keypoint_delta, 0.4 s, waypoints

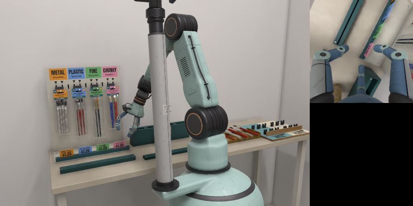R -144 390 1210, -41 91 -10, -39 -8 92, 69, tips 0 -43 147, 37 21 146, -37 21 147. Base. Camera 1410, 0 20 98, 100 1 0

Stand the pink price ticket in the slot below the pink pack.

R535464457496501501493495509t500500500i500500500m500500500 B500500500
